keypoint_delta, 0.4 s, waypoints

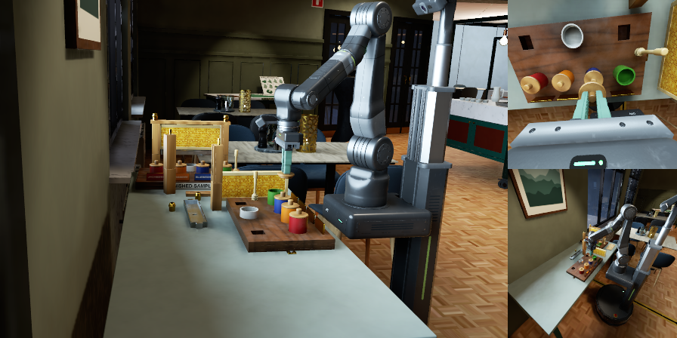R 114 334 1528, 1 100 -1, -19 1 98, 14. Base. Camera 503, 1 22 98, 100 -4 0

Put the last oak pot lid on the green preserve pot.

R479537585497499509500499495 B500500500
